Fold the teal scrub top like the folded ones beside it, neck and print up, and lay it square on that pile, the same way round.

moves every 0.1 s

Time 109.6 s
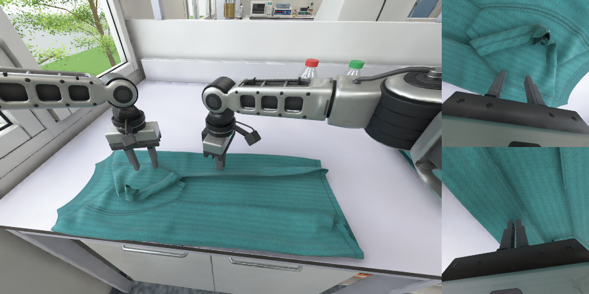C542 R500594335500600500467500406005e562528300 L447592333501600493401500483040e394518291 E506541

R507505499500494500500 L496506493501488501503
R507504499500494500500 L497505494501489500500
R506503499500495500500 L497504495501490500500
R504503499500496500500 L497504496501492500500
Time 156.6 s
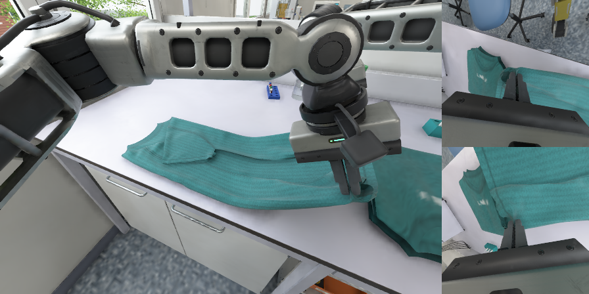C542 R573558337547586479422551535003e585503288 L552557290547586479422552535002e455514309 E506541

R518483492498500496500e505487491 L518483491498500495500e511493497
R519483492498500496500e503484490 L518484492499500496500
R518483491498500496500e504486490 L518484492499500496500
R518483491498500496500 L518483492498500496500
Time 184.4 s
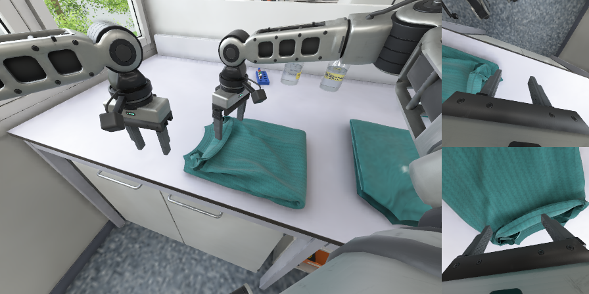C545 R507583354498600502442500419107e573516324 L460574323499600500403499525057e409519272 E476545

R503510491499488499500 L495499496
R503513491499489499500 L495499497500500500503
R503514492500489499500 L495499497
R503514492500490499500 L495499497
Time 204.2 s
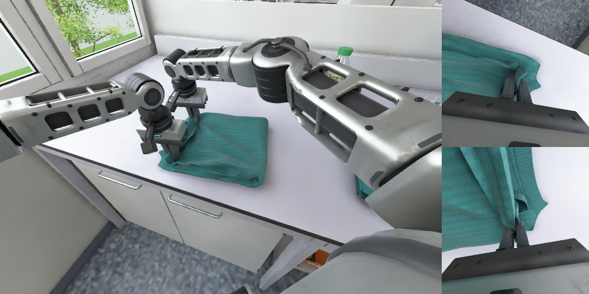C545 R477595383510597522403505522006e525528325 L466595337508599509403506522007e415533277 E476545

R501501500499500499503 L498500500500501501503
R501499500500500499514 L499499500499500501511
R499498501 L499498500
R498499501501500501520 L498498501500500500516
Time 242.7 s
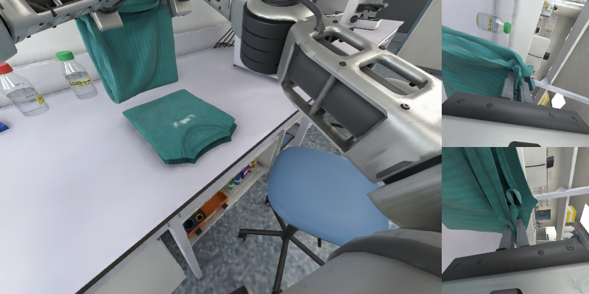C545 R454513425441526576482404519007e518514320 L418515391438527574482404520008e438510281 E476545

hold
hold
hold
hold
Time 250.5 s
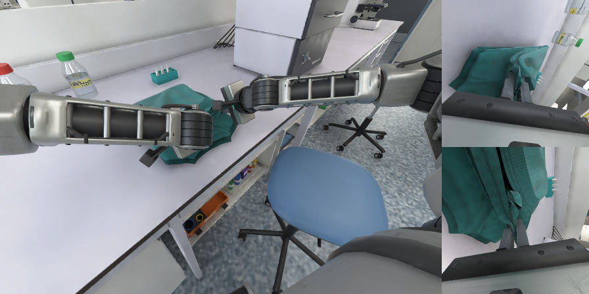C545 R499579376454558567462419544006e591530316 L462579344451558565462419544008e426522281 E476545

hold
R501501499499500499500 L501502499498500499500
R501503499498499498500 L502504498497500498500
R501504498497499498500 L502504497497500497500
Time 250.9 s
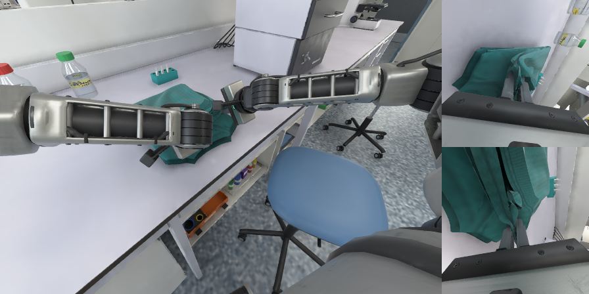C545 R500579376454560566461420545006e591529316 L462580344452560564461420546008e426523281 E476545

R501505498496499498500 L503504496497500497500
R502505498496499497500 L503505496496499497500
R502506498496499497500 L503506496496499497500
R502506498496499497500e498494501 L503506496496499496500
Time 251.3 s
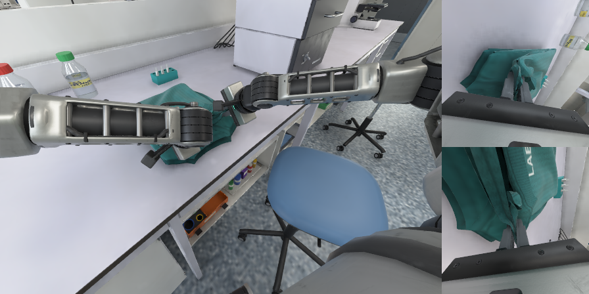C545 R500582375456566561457425550006e590528317 L463582342455566560457425550008e426524281 E476545

R502505498495499497500 L504506496495500495500e500499500
R501505498495499496500 L503506496494500495500e500498500
R502505498494499495500 L503505496494499495500e499502500
R502505498494499495500 L503505497494499495500
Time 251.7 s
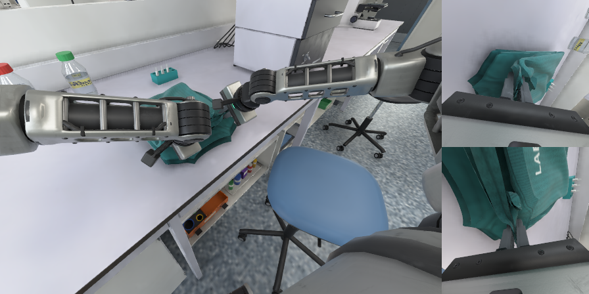C545 R501584374459573555452432554007e588526318 L464583341458572555452431554009e425523280 E476545

R501503498493499495500 L502505497493499494505
R501503498492499494500 L502505497492500493500
R501503499492499493504 L502505497491500492510
R501503499492500493500 L502505497490500492500
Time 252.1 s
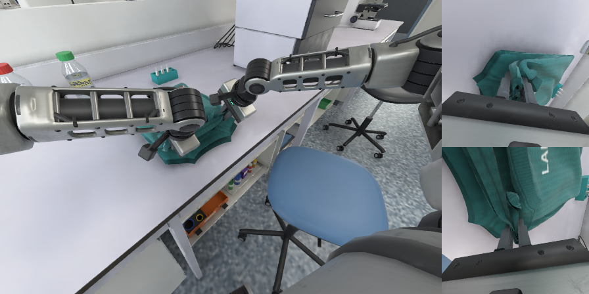C545 R501584374464580547446441560011e585523319 L465584340464580548447440560019e423525280 E476545

R501503499491500492505 L501503498490500492497
R501501499491500492500 L502503498491500491500
R501501499491500492506 L501502499491500491504
R502501499491500492500 L502502498491500492500
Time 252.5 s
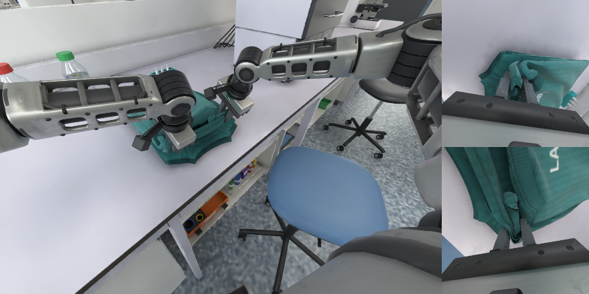C545 R502585373475590535440458567022e579521322 L466585339476590535440458568022e421526279 E476545

R502502498491500492506e483492506 L501502498491500492506
R502501498491500491500 L501502498490500491500
R502501498491500491506 L502502498490500491505
R502501498491500492500 L502501498491500492500
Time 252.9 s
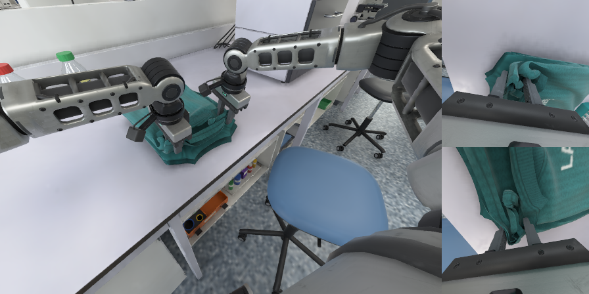C545 R503586372487597522435475572033e572519325 L467586338488597522436475573034e419529279 E476545

R502501498492500493505 L502501498492500493505
R502501498492500493500 L502502498492500493500
R501502499493500493504 L501502499492500493504
R501502499493500493500 L502502499492500493500
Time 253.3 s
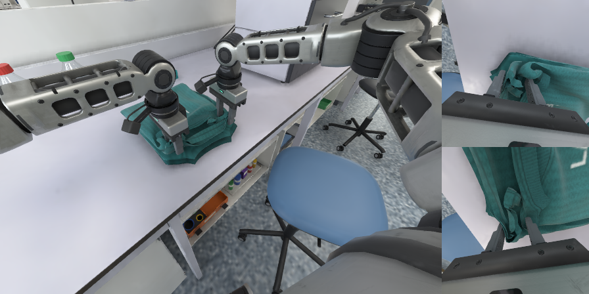C545 R503586371497599511433490574042e565518327 L467585338498599510434491574042e419531279 E476545

R502502499493500494504 L501503499493500494504
R502503499494500494500 L501504499494500495500
R501504500495500495500 L501504499494500495500
R501504500495500495500 L501505499495500496500
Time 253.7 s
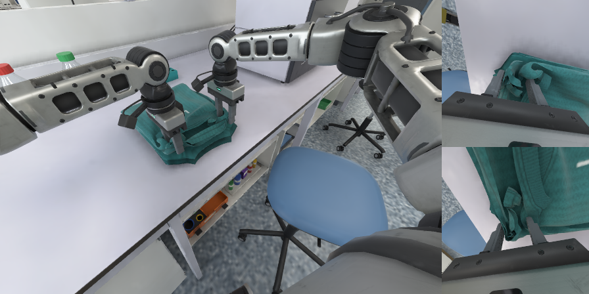C545 R504585371504600503433501574046e560519328 L467585337505600503434501575047e420532280 E476545

R502504499496500496500 L501506499496500497500
L501506499497500498500
R501506500498500499503
hold
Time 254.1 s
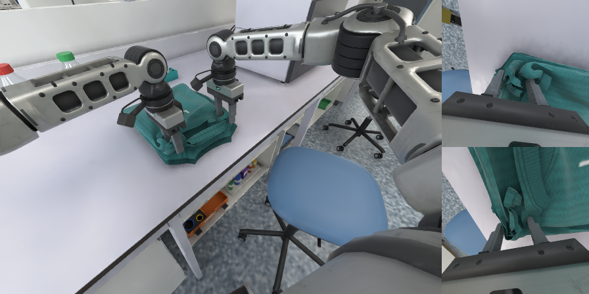C545 R504585371506600500433504574049e558519328 L468585337506600501433504575047e421533280 E476545

R501505500499500499500
R501506500500500499497
hold
hold
R501505500
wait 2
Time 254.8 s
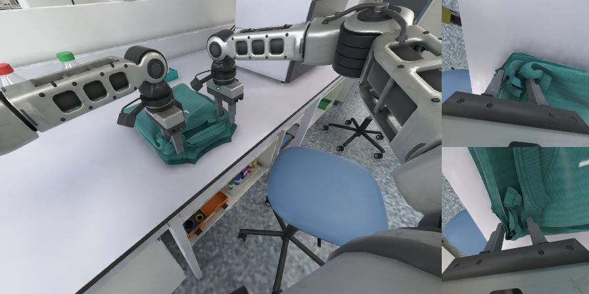C545 R504585371506600501433503574046e558519328 L468585337506600501433504575047e421533280 E476545

R501505500499500499503
hold
R501505500499500499497
hold
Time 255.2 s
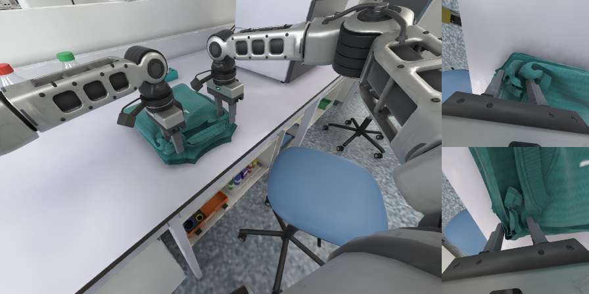C545 R504585371506600501433504574048e558519328 L468585337506600501433504575047e421533280 E476545

L501506499498500499500
R501503501 L501504499
R501501501498500498500 L501502499498500499500
R502500500 L502501499498500499500
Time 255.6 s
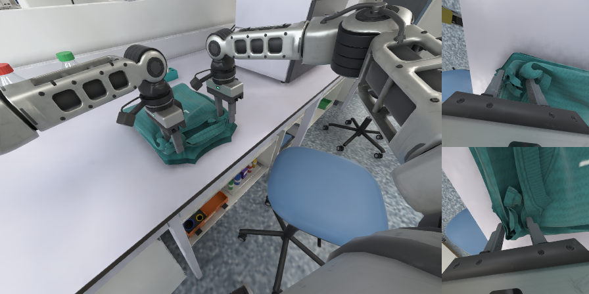C545 R504584370507600499433505574046e557519328 L468584337507600500433505574047e421532279 E476545

R502499500498501498500 L502500499498500499500
R502499500499501498503 L502500499498500499500
R502500500 L502501499498500499500
R503500499500500500497 L503501498499500499503
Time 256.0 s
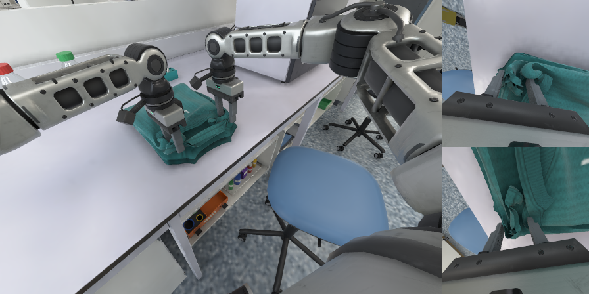C545 R505584370509600498433507574049e557518328 L468584337508600498434507574047e422532280 E476545

R504500497 L504501497
R505501495 L505501495500500500497
R506501495 L506502494
R507501494 L507502493
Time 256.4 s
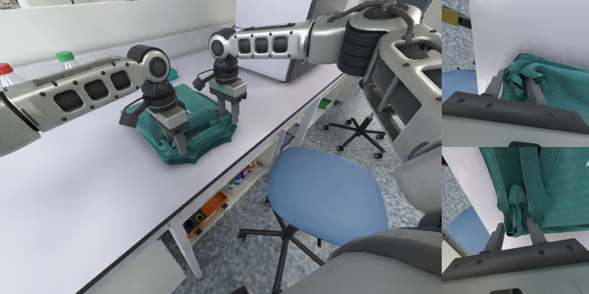C545 R507584368508600498433507574046e560518327 L471584334508600498434507574047e421533279 E476545

R508501493 L507501493e499496500
R508501493e508496498 L507501493e500497499
R508502493499500499503 L507501493
R507502492 L507503493
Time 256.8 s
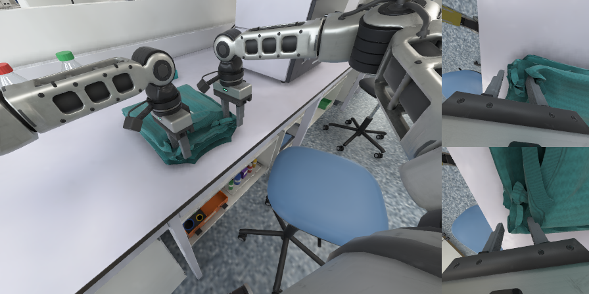C545 R510584365509600498433508574049e564517326 L474584331508600498434507574047e421532279 E476545

R508503492 L507503493
R508503493500500500500 L508503492
R507503493 L509503491
R507504494 L509503491
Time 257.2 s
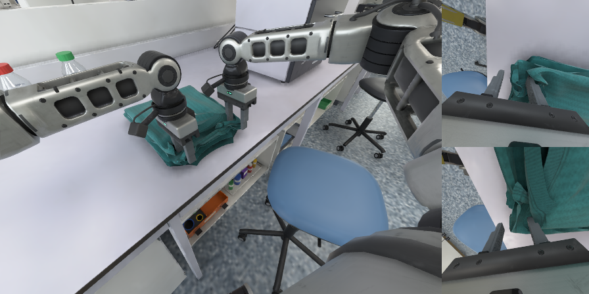C545 R513585362508600498433507574049e568517325 L477585328508600498434507574047e420533279 E476545

R506504494 L509504491
R506504494 L510504491
R507505494 L511504490
R508505493 L511505490
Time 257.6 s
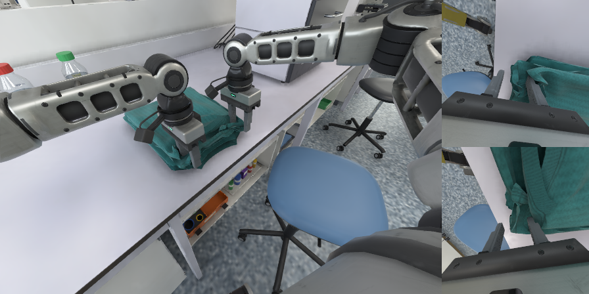C545 R515585360508600499433506574050e571517325 L481585325508600499433506574047e421533279 E476545

R509505491 L510505490
R510505491 L510505490
R510505491 L510505490
R509505492 L509505491498500499500
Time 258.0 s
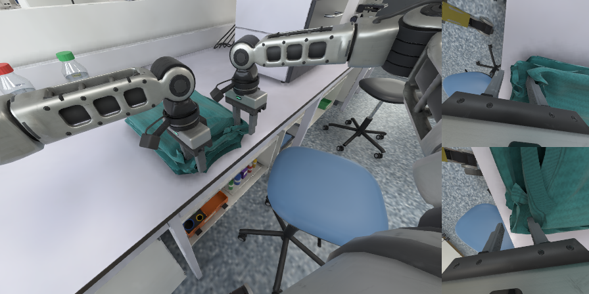C545 R519585357508600499433506574050e576517323 L484585321508600499433506574047e421533280 E476545

R508504493 L508504492
R507502493 L507502493
R507498494 L507498494
R506493495 L506493495
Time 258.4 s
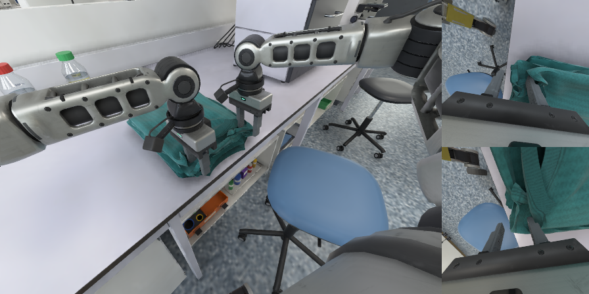C545 R521584354508600498433507574049e579517321 L486584319508600498433507574047e422533280 E476545

R505489496 L505489496
R503485497e503492497 L504485497
R502484498e502491497 L503483497
R502483498e502492497 L502483498e501488500
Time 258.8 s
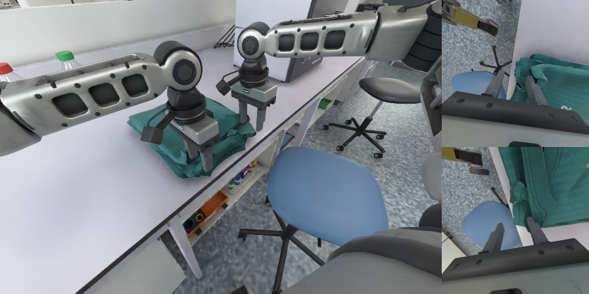C545 R522578353509600498433507574049e581514320 L488578317508600497433508574047e423530280 E476545

R502485498 L502485499
R501491499 L501491500
hold
hold
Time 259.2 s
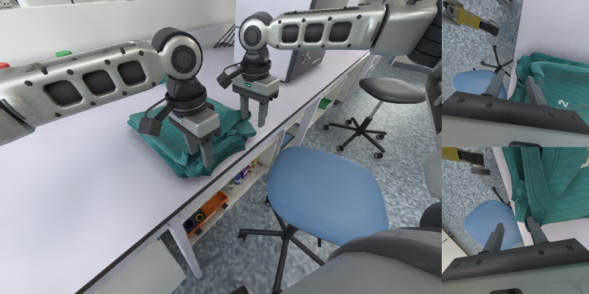C545 R523574352509600498433508574049e581513319 L488574317508600497433508574047e423527280 E476545

hold
R500500500
R499499501500500500496 L499499501
R497496504 L497497503
R494494507500500500494 L494494506501500500494
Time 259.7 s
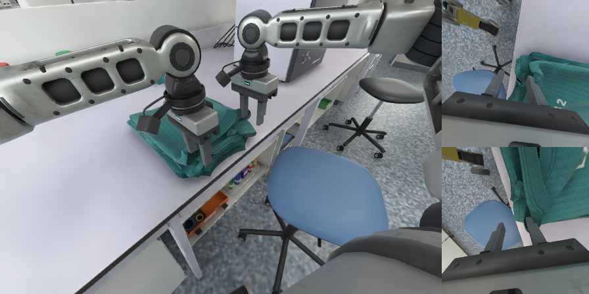C545 R522573353509600498433508574040e580512320 L487574318508600498433508574046e423527280 E476545

R492493508 L492492508
R491492509501500501494 L490492510501500501494
R489491511 L489492512
R488492513501500501493 L488492513501500501492
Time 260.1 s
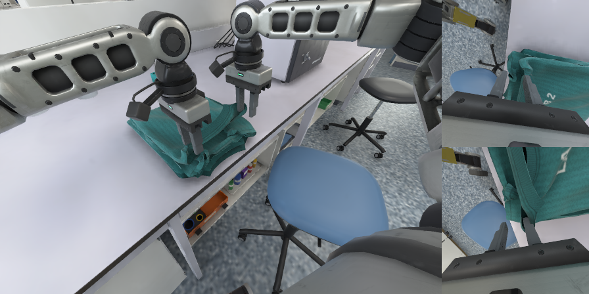C545 R517570358508600499433506574027e576511321 L483570323508600499433506574026e422525280 E476545

R487494514 L487493514
R486495514501500501493 L486495514501500501494
R485497515502500501500 L486497515501500501500
R484499515502500501495 L486499516502500501494
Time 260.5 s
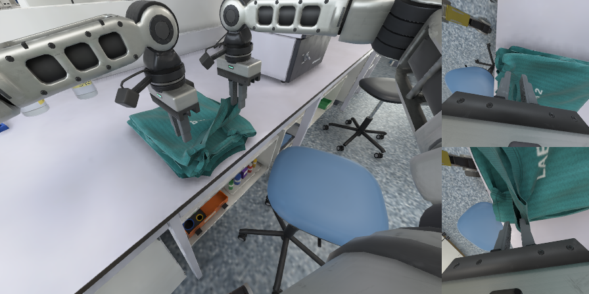C545 R512568363507600500433505574020e569511324 L478568328506600500433504574021e422524279 E476545

R484501515 L486500516
R485502514501500501495e482500504 L485501515501500501496
R486502513e483500503 L486503514501500501500
R487503513502500501497e484501503 L488504513501500501500
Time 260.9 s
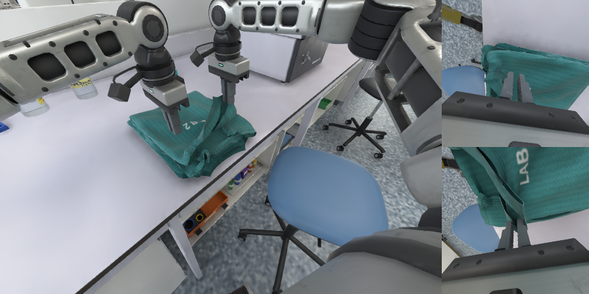C545 R505569370505600501433503574004e561511326 L471569335505600502433502574011e422524280 E476545

R488504512 L489504512501500501500
R490504510501500501500 L491504511501500501497
R491504508 L492504508501500501500
R494503505501500501500 L494503506
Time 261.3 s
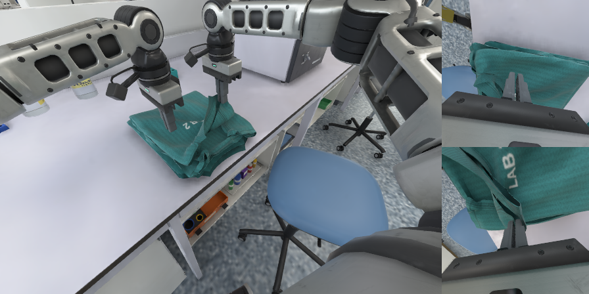C545 R501571374504600502433501574004e555513327 L467571339504600503433500574005e423525280 E476545

hold
hold
R500500500
hold
hold
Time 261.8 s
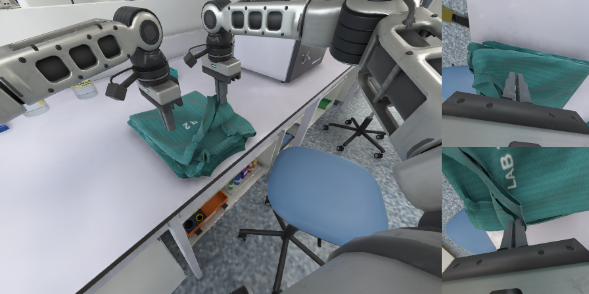C545 R501571374504600503433500574004e554513327 L467571340504600503433500574005e423525280 E476545

hold
hold
hold
hold
R500500500500500500495
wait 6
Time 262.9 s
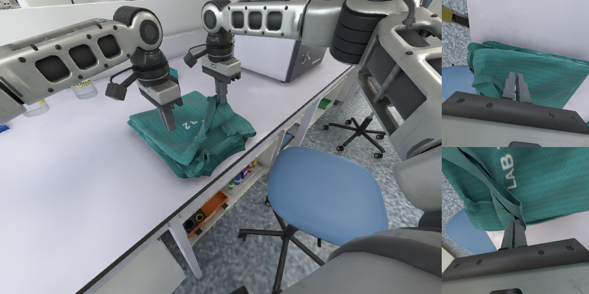C545 R501571374504600503433500574002e554513327 L467571340504600503433500574005e423525280 E476545

R501500499502500502500
R503500498504500503500
R505500497505500505500
R505500495506500506500
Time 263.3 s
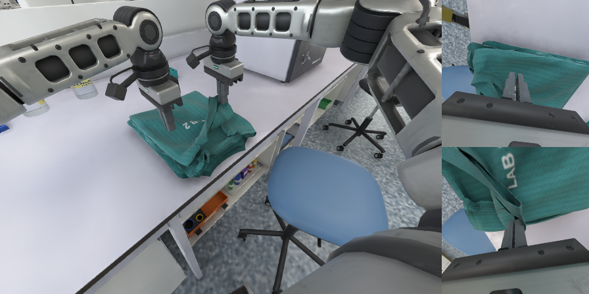C545 R502571373500600508433494574002e560513326 L467571340504600503433500574005e423525280 E476545

R505500494507500507500
R506500494508500507500
R506501494509500508500
R506501494509500509500
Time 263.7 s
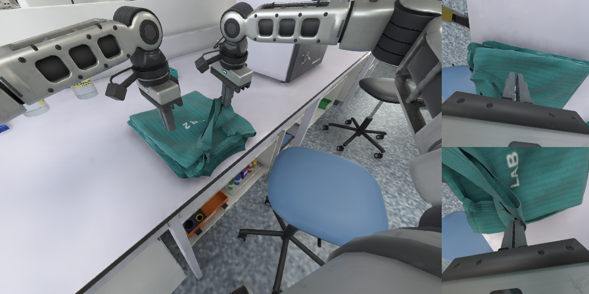C545 R504571371489597520435478572002e572513323 L467571340504600503433500574005e423525280 E476545

R507501493510500509500e531502488
R508501493511500509500
R508502492511500510500
R507503493510500510500
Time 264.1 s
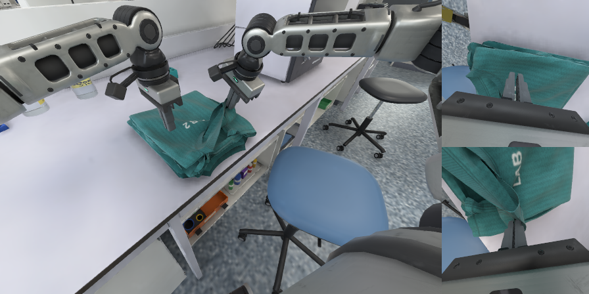C545 R507571368476590535439458567002e586515318 L467571340504600503433500574005e423525280 E476545

R508505493510500510500
R508506493511500510500
R507506492511500510500
R506507493510500510500
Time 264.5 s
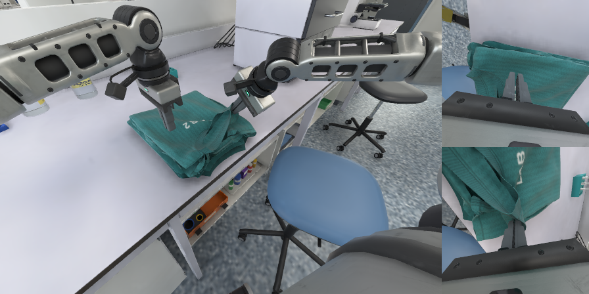C545 R510574364463579549447439559002e597521311 L467571340504600503433500574005e423525280 E476545

R506507495510500509500
R506507495510500509500
R504506495510500509500
R503505496510500509500
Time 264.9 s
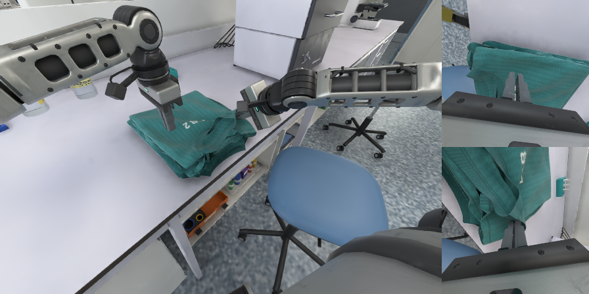C545 R513576362455567558455426550002e605527304 L467571340504600503433500574005e423525280 E476545

R503505498509500508500
R503505498508500507500
R502505499506500506500
R501504498505500505500
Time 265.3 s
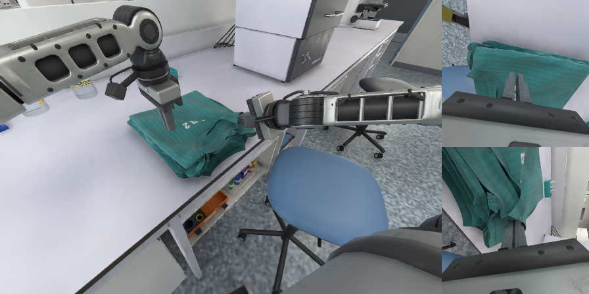C545 R514579361447553566465415540002e608531300 L467571340504600503433500574005e423525280 E476545

hold
hold
hold
R501501501 L501498498502501501500
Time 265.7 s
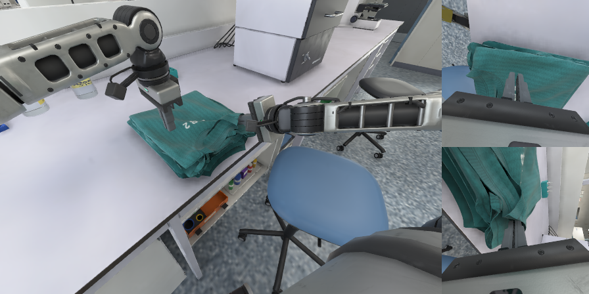C545 R514579361446550568467413538002e609531299 L467571340504600503433500574005e423525280 E476545

R501501500501499500500 L503496496503502502504
L503495495503502503500
R501500499 L504495495504503503500e496493498
R501500500500499500500 L505494494505503503500e495490497
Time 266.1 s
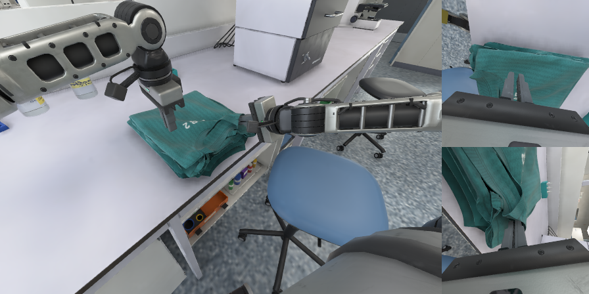C545 R514579361445550568467413537002e609531299 L468569338500600508436494577008e421523279 E476545

R501500500 L505493493505503504504e496491497
R501500500500499500500 L505494492505504504500
R501500499 L506493491506504504503
R502500499500499500500 L507494490506505505500
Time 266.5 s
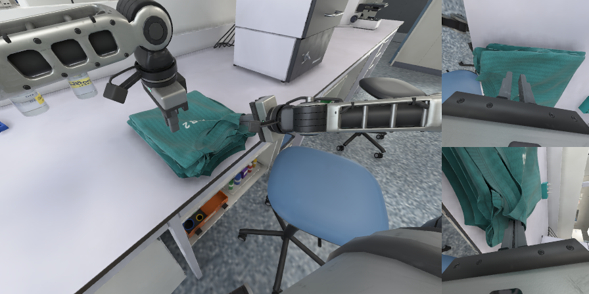C545 R515579361445550567466413536002e609531298 L470566335496599515440485579015e419519278 E476545

L507495490507505505503
R502500500500499500500 L507496489507505505500
L507497488508505506503
R502500499500499500500 L508498487508506506500
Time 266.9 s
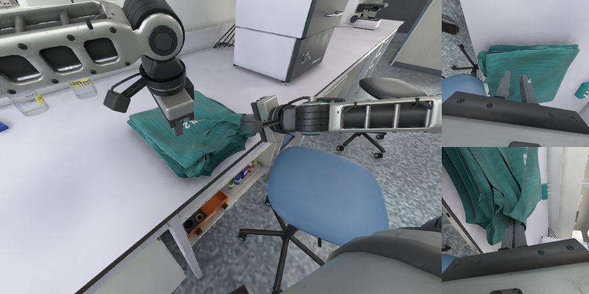C545 R515579360444550566465413536002e610531297 L473564330489595528449470581021e418517277 E476545

R502500499501498500500 L509499486509506506500
R502500499 L510500484511506505500
R502500499500498500500 L511502482512507505504
R502500499 L510504481512507506500
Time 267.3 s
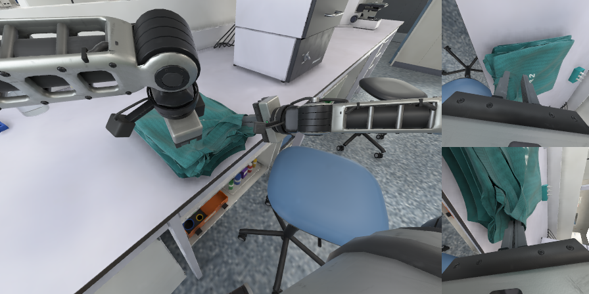C545 R516579360442550565464413535002e611531296 L478564323485588544460453579025e417514276 E476545

R502500500500499500500 L511505481512506506500
R502500499500498500500 L511506482512506505500
R502500499 L510507483512507505505
R502500499500498500500 L508507485512507505500
